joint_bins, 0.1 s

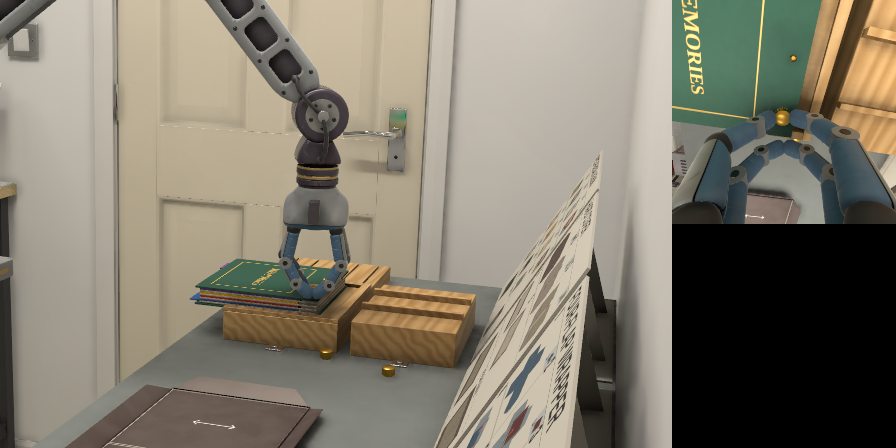R joints 67 42 99 0 39 11, 482 -537 908, 0 0 -100, 21 -98 0, 12, tips 18 -15 146, 18 13 147, -18 6 144, -18 -6 144. Torso joints 461. Camera -889 -939 1304, 94 26 -21, 27 -96 4

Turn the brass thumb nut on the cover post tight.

128 129 126 128 129 128 0 128 128 128 128 128 128 128 128 128 128 128 128 128
